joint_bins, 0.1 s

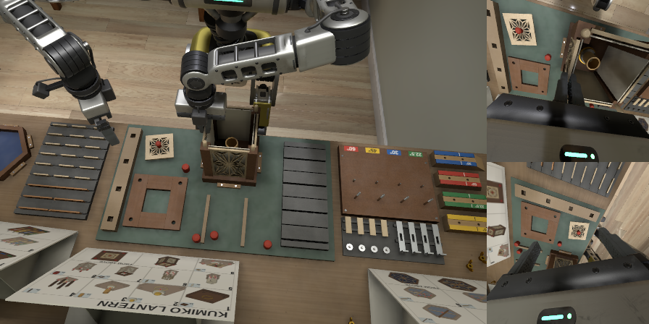R joints 115 59 -104 110 -76 93 110, 407 -263 1083, 0 0 -100, -87 -50 0, 110. L joints 112 7 -106 98 -70 75 -96, 374 -36 1035, 0 0 -100, 0 100 0, 4. Torso joints 454. Base. Camera 822 78 1746, -45 -1 -89, -8 100 3

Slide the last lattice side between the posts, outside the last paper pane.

128 128 128 128 128 128 128 255 128 128 128 128 128 128 128 37 128 128 128 128
